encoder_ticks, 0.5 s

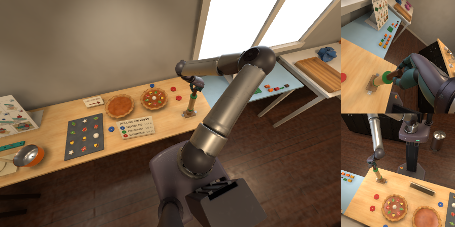R joints 58 56 56 101 93 -80 -44, 479 -254 318, 1 1 -100, -20 -98 -1, 9, tips 14 30 124, 15 64 125, 7 44 67, -10 40 59, -21 39 54. Torso joints 932. Base. Camera 5 126 982, 47 -20 -86, -39 -92 0
2713,2690,2691,3196,3102,1142,1542,9,14,30,124,15,64,125,7,44,67,-10,40,59,-21,39,54,932,0,0,2048

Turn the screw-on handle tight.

2622,2805,2650,2862,3467,871,2007,0,16,46,119,17,49,120,7,45,62,-10,42,57,-21,40,52,932,0,0,2048
